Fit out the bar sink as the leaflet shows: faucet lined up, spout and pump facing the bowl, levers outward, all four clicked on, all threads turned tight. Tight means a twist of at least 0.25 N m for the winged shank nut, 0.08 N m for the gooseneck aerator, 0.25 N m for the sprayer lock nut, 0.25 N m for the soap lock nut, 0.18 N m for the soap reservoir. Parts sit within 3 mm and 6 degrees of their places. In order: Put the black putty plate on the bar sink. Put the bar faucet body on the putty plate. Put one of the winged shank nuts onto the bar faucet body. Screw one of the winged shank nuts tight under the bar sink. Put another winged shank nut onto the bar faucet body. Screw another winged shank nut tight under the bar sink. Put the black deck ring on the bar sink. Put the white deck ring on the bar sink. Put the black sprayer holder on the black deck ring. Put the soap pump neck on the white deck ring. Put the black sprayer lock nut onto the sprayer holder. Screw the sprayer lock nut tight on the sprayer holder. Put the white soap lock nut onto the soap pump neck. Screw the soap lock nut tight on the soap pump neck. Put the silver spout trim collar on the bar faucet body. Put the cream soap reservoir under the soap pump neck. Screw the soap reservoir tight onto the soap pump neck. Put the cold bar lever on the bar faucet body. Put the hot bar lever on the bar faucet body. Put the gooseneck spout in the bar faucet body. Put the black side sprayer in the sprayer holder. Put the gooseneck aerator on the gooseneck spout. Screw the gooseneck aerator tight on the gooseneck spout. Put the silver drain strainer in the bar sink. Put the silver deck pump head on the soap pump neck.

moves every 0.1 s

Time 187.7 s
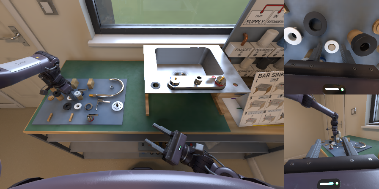C553 R508617291413481546547500588057e623588219 L389660361500600500413500549042e400557294 E500553

L501499498500500500460
L501499498500500500490
L500499499500500500490
L500499499500500500490
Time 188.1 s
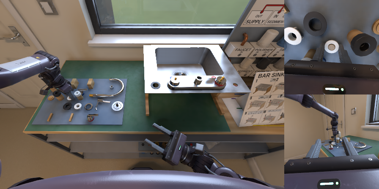C553 R508617291413481546547500588057e623588219 L389660361500600499413500549036e400557294 E500553

hold
hold
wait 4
L502498499
hold
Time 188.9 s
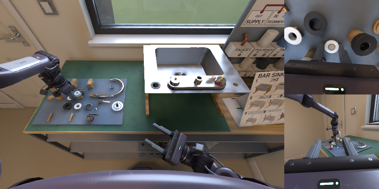C553 R508617291413481546547500588057e623588219 L389660361500600499413500549036e400557294 E500553

hold
hold
L501494498
L501489497
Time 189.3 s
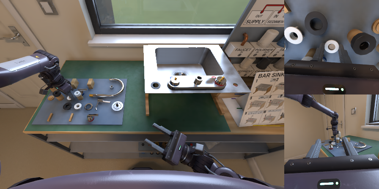C553 R508617291413481546547500588057e623588219 L389659361500600499413500549037e400556294 E500553

L503484492
L504482484
L506484473
L509487463
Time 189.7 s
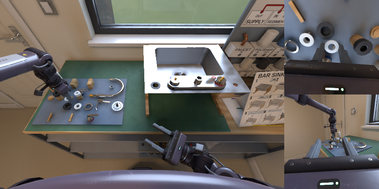C553 R508617291413481546547500588057e623588219 L391652352500600500413500549037e391551286 E500553

L511490455
L512492451
L512494450
L513494450
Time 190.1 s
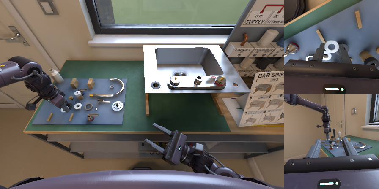C553 R508617291413481546547500588057e623588220 L397649331500600500413500549037e379549269 E500553

L514493451
L516492454
L521489463
L528485473499499500500
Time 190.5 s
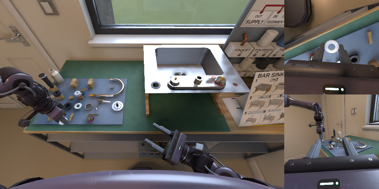C553 R508617291413481546547500588057e623588220 L405645313500600500413500549037e373551253 E500553

L535482484
L541479493e504490515
L545477497e507485524
L546476499
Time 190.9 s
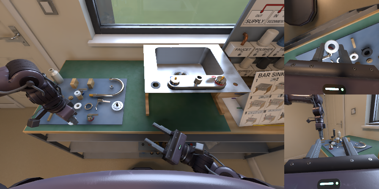C553 R508617291413481546547500588057e623588220 L423635310499600499412500548037e374547258 E500553

L546476498
L546476499e517476532
L546476500e523467533
L546476500e526467531
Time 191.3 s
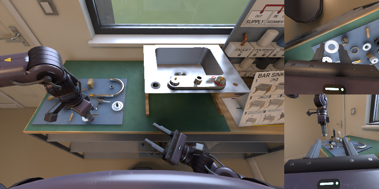C553 R508617291413481546547500588057e623588220 L443625310499600499412500548037e382537272 E500553

L546476501e531467529
L546476502e533471527
L545476503e535472523
L545477504e538471519
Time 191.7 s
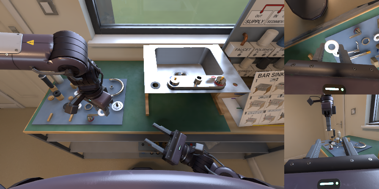C553 R508617291413480546547500588057e623588220 L463614312499600499412500548037e397523284 E500553

L545476505e538476517
L545476505e536483516
L544477505e537486514
L544477504e540482509
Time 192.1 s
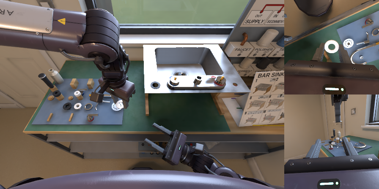C553 R508617291413480546547500588057e623588220 L484604314499600499412500548037e414514291 E500553

L544476504e542478503
L544476505e541483502
L541478504500500499500e538489503
L536481504
